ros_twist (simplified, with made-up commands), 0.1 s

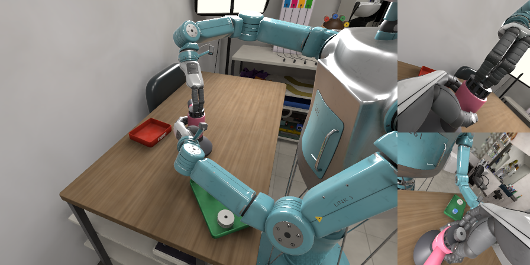R 516 -92 193, 1 -2 -100, -29 96 -2, 42, tips 15 18 124, 24 77 125, 6 74 126. L 514 -92 117, -42 -88 -22, -90 43 0, 52, tips 15 -14 124, 21 -81 125, 4 -81 125. Base. Camera 425 541 541, 10 -80 -59, -99 -13 0

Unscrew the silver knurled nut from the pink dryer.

right_twist: {linear: {x: 0.004, y: -0.001, z: 0.000}, angular: {x: 0.04, y: -0.01, z: -1.79}}
right_gripper: {position: 0.042}
right_thumb: {thumb_x: 0.000, thumb_y: 0.000, thumb_z: 0.000}
right_index: {index_x: 0.000, index_y: 0.000, index_z: 0.000}
right_middle: {middle_x: 0.000, middle_y: 0.000, middle_z: 0.000}
left_twist: {linear: {x: 0.000, y: 0.000, z: 0.000}, angular: {x: 0.00, y: 0.00, z: 0.00}}
left_gripper: {position: 0.037}
left_thumb: {thumb_x: 0.000, thumb_y: 0.000, thumb_z: 0.000}
left_index: {index_x: 0.000, index_y: 0.000, index_z: 0.000}
left_middle: {middle_x: 0.000, middle_y: 0.000, middle_z: 0.000}
cmd_vel: {linear: {x: 0.000, y: 0.000}, angular: {z: 0.00}}
